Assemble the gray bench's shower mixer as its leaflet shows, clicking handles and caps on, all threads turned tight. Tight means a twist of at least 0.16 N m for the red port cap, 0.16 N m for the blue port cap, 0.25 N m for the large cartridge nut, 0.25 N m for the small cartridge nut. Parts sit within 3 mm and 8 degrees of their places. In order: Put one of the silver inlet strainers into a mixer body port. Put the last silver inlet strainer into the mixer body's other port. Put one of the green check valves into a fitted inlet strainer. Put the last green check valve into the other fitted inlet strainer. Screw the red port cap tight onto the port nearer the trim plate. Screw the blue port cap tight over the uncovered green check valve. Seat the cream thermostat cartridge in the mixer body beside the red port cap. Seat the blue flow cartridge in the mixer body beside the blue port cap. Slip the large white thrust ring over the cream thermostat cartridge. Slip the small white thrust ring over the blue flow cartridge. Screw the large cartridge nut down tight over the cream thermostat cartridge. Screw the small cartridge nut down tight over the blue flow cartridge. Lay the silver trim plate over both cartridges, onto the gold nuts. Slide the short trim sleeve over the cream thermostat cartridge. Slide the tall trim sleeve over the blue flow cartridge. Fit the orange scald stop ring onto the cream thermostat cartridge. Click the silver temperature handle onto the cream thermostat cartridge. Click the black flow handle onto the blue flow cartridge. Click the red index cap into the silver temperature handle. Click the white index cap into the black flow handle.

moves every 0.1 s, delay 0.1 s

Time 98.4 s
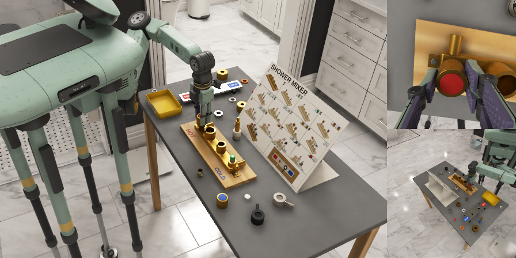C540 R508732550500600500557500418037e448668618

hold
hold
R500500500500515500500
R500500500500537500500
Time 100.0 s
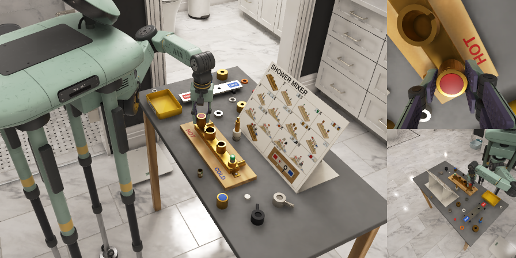C540 R508732550500600500405500531036e455685621

R500500501500558499500e500500499
R500500501500557499500e496495500
R500500501500558499500e499501500
R500500501500559499500e497497500
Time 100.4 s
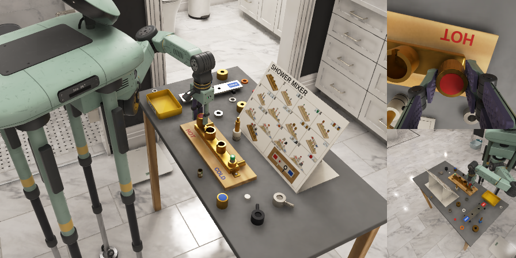C540 R508732550499600500448500586036e455685621

R500500501500558499500e498502501
R500500501500558499500
R500500501500558500500
R500500501500558500500
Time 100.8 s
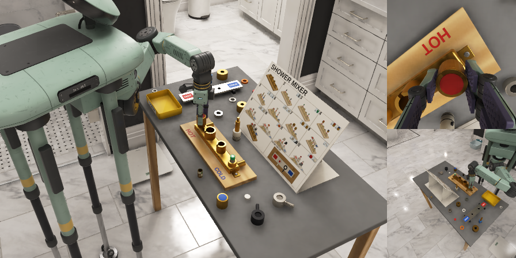C540 R508732550500600500537500593036e456689621

R500500501500545500500
R500500501500522500500
R500500501500506500500
hold
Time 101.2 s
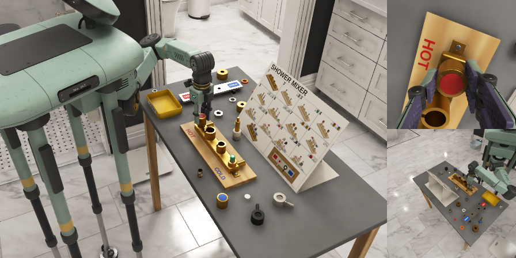C540 R508732550500600500571500571036e458694621

R500500500
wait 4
R500500500500500500510
hold
hold
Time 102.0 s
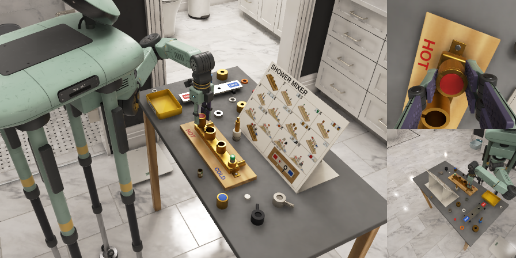C540 R508732550500600500571500570037e458694621

hold
R500500500500489500500e494484500
R500500500500468500500e486466500
R500499501500451500500
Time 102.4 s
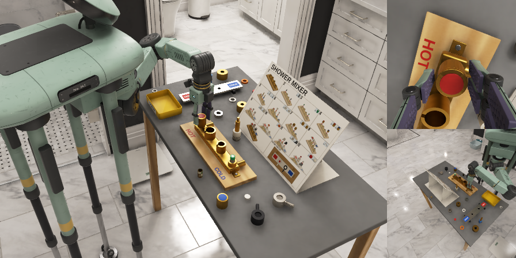C540 R508732550500600500568500574046e457692621

R500499500499444500500
R501500500499443500500
R500500500500442500500
R500500500500442500500e492481497
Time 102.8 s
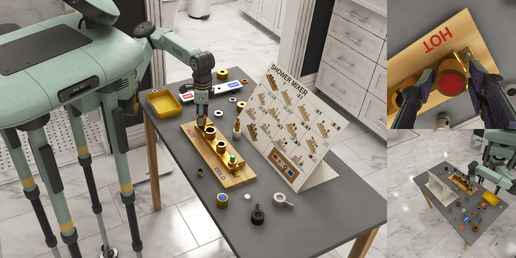C540 R508732550500600500501500600046e452679620

R500500500500443499500
R500500500499443500500
R499500500500442500500e493481495
R500500500500444500500e498495499
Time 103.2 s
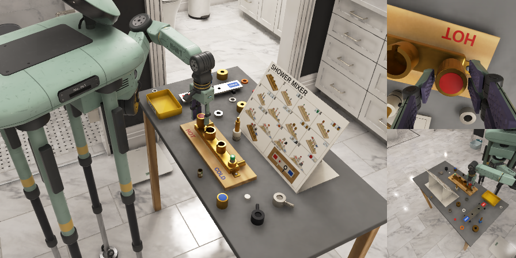C540 R508732550500600500427500568046e449670618

R500500500500444500500e499499500
R500500500500443500500e500502501
R500500500500442500500e499499500
R500500500500442500500e501504502
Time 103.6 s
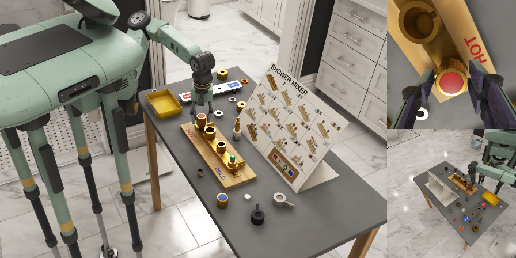C540 R508732550500600500400500495046e448668618

R500500501500443500500e498498500
R500500500500443500500e500501501
R500500500500444500500e500500500
R500500499500443500500e501503501
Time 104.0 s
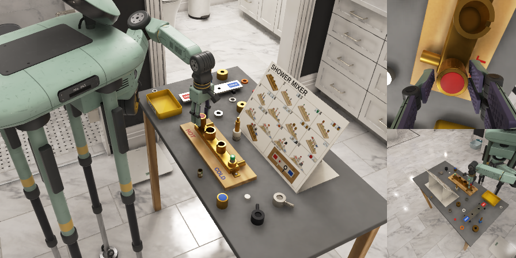C540 R508732550500600500442500418046e448669618

R500500500500442500500e499498499
R500500500500443500500e500499500
R500500500500442500500e501503501
R500500500500442500500e501501500
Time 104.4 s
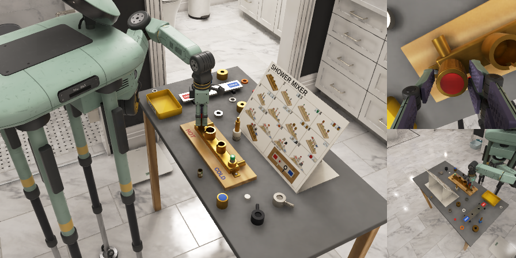C540 R508732550500600500519500402046e448669618

R500500500500442500500e500501500
R500499500500452500500e501501500
R500500500500473500500
hold
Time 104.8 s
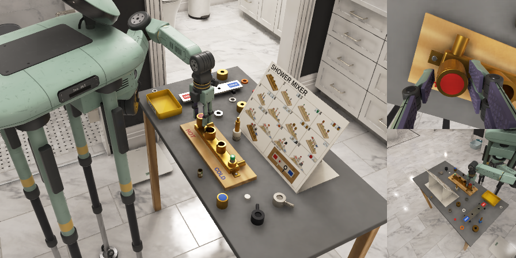C540 R508732550500600500579500439046e449669618

hold
R500500500500500500460
R500500500500500500460
R500500500500500500460
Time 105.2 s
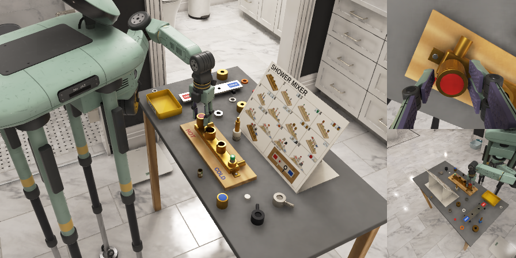C540 R508732550500600500581500441044e449669618

R500500500500500500460
hold
hold
hold
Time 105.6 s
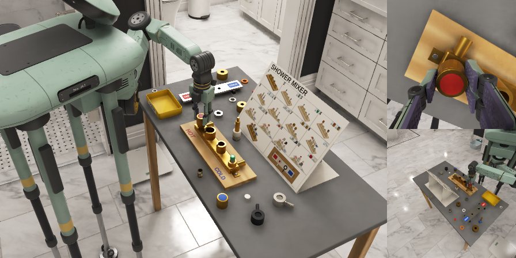C540 R508732550500600500581500441037e449669618

hold
R500500500500510500500
R500500500500531500500
R500500500500549500500
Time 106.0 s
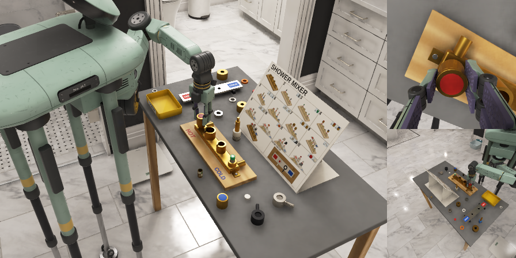C540 R508732550500600500578500438036e449669618

R500500500500555500500e510528506
R499500500500556500500
R499500500500556500500
R499500500500555500500
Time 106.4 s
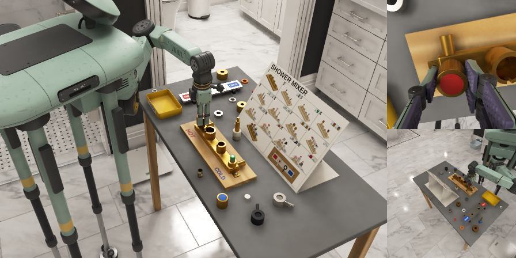C540 R508732550500600500516500401036e452679620

R499500500500556500500e502510502
R499500501500556500500e501505500
R499500501500556500500e498499500
R499500501500556500500e499500500
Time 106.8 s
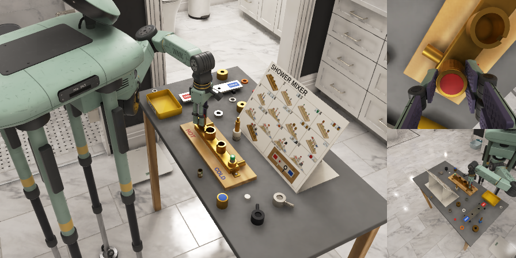C540 R508732550500600500442500419036e454685621

R499500501500556500500e497496500
R499500501500556500500e499500500
R499500501500556500500e500502500
R500500501500556500500e500500500
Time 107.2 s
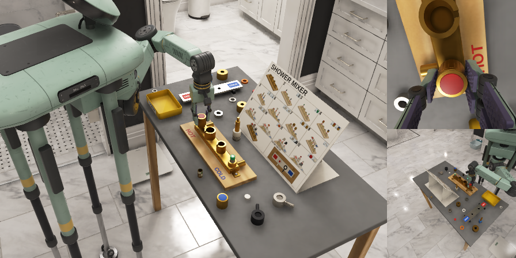C540 R508732550500600500400500494036e454685621

R500500501500555500500e499504502
R500500502500557500500e498498500
R500500502500555500500e499500500
R500500501500549500500e496492500
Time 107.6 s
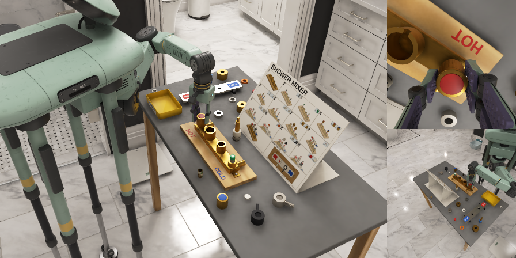C540 R508732550500600500420500559036e454685621

R500500501500537500500e496493500
R500500501500526499500
R500500501500521500500
R500500501500521500500
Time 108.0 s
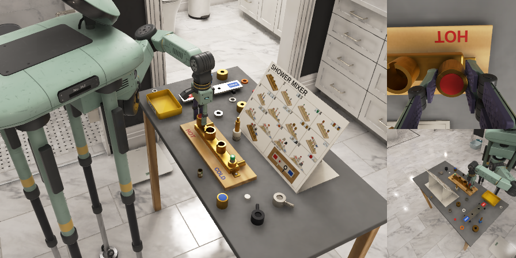C540 R508732550500600500466500594036e454685621

R501500501500521500500e501504501
R501500501500518500500e498495500
R501500501500513500500e495489500
R500500500500497500500e500503501
